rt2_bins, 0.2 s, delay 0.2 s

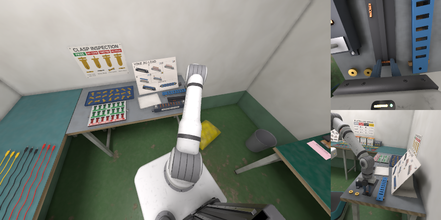R 605 -416 27, 0 1 -100, 95 -30 0, 24. Camera -7 116 766, 57 -28 -77, -44 -90 0

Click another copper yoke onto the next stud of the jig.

0 123 142 150 128 128 131 213
